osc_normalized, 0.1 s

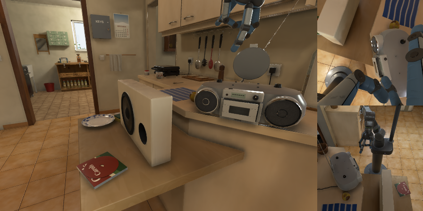R 464 -123 455, 50 -6 -87, -35 -92 -14, 2, tips 0 28 101, 100 0 141, 0 46 146, -74 0 146. Camera 84 299 399, 85 -42 -31, -45 -90 0

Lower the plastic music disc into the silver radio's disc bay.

[0.003, 0.166, -0.047, -0.082, 0.017, 0.080, 0.97, 0.000, 0.000, 0.000, 0.000, 0.000, 0.000, 0.000, 0.000, 0.000, 0.000, 0.000, 0.000]
